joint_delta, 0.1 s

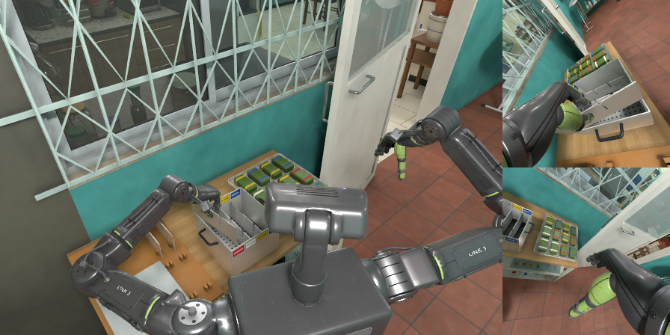R joints 23 104 20 112 105 -90 26, 345 -401 450, 0 0 -100, 100 0 0, 96, tips 15 -12 123, 21 106 124, 4 106 125, -13 107 122, -28 104 102. L joints 78 45 -69 102 84 -62 -1, 511 104 230, 5 -6 -100, -56 82 -8, 0, tips 15 -39 124, 24 -52 125, 6 -54 125, -10 -43 56, -22 -42 51. Torso joints 337. Base. Camera -328 207 1089, 75 -21 -62, -28 -96 -1

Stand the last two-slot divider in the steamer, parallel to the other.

R500500500500500500500500 L509444486473439503575500t501489496i498506498m499504498r500500500l501500500 B500500500
